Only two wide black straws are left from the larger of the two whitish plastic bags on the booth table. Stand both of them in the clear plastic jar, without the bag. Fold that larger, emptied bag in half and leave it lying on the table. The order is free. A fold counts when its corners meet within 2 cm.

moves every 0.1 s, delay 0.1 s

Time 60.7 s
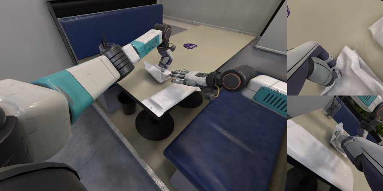C544 R540593353487596527443471577027t556604575i527640592m504651596r482641593l460621581e597548250 L524601407473594478428466439000t515458622i521446621m505450624r488453620l472450606e470551339

R456494516504497507500 L499500501
R460498526502498505500 L501500501
R463500533501498502500 L501500500
R465501538
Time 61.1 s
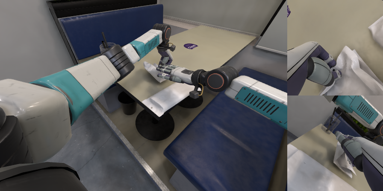C544 R522590359475592531443460572027t556604575i527641591m504651596r482641593l460621581e590552257 L524601407473594478428466440000t515458622i521446621m505450624r488453620l472450606e471551339

R466502538e456500532
R469505534e455500528
R476510525500500499500e462504519
R484517514e473507511
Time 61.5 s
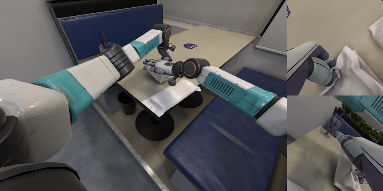C544 R508591375474592531442460571027t556604575i527641591m504651596r482641593l460621581e571553271 L524601407474594478428466439000t515458622i521446621m505450624r488453620l472450606e471551339

R492520505499500499500
R496521500499500498500
R496521497499500498500
R496520496498500498500 L500500500
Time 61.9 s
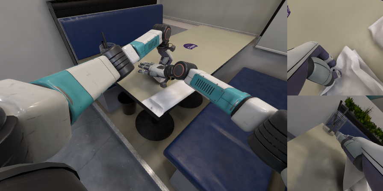C544 R503600379476593529441462572027t556604575i527641591m504651596r482641593l460621581e562557275 L524601407473594478428466439000t515458622i521446621m505450624r488453620l472450606e470551339

R499520495
R500518496498500498500
R501517497497500498500
R501515497
